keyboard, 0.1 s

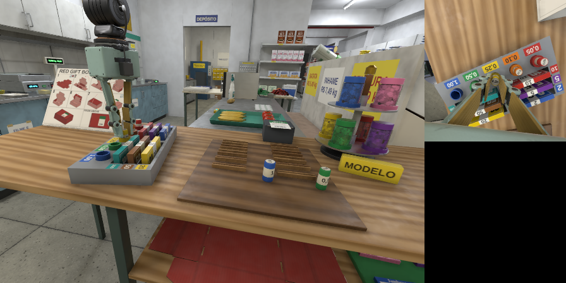R -290 189 610, 0 100 0, 50 0 87, 25. Camera 275, 1 34 94, 100 -4 0

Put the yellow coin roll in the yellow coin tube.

> x23
